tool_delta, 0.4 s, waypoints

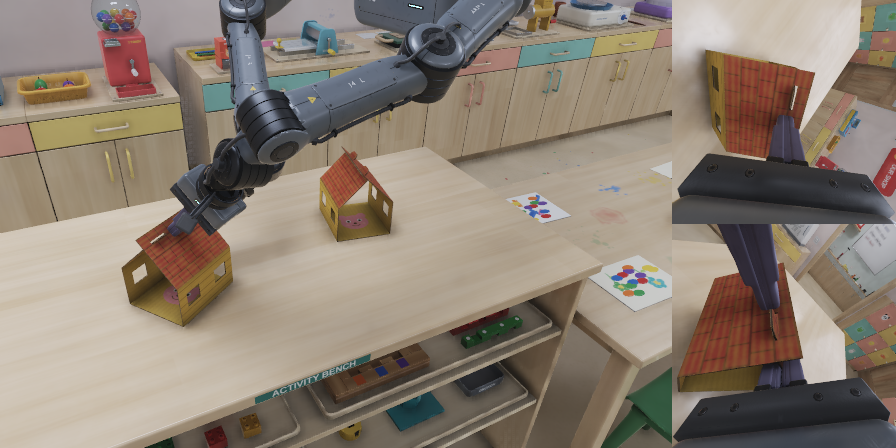R -272 533 798, -73 40 -55, -63 -71 32, 6. L -248 491 740, -61 73 31, -65 -68 33, 0. Base. Camera 1419, 2 54 84, 100 -3 0

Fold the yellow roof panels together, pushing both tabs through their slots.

R499494500501500501499 L499500505500500500501 B500500500
